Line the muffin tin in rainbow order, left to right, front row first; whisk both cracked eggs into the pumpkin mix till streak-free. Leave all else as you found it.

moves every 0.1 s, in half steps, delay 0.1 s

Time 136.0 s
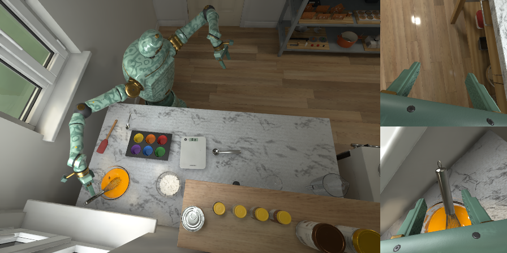C567 R336764264502575434421542545060e325720372 L543756473543587478454500411078e514719558

hold
hold
hold
hold
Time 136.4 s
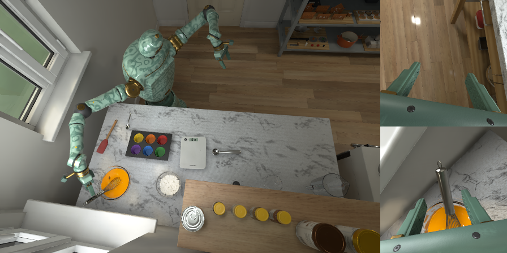C567 R336764264502575434421542545060e325720372 L543756473543587478454500411078e514719558

hold
hold
hold
hold
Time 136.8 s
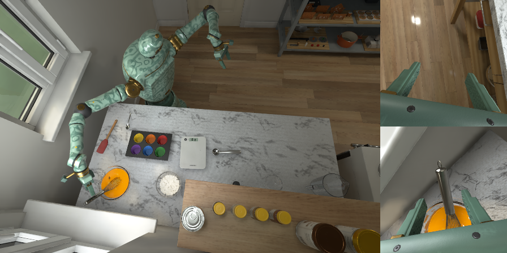C567 R336764264502575434421542545060e325720372 L543756473543587478454500411078e514719558

hold
hold
hold
hold
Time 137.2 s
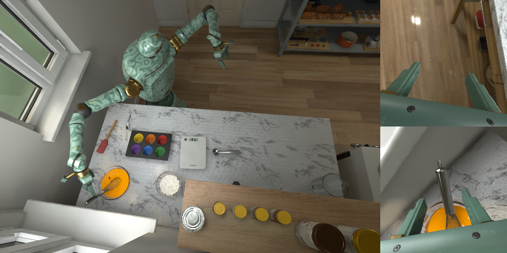C567 R336764264502575434421542545060e325720372 L543756473543587478454500411078e514719558

hold
hold
hold
hold
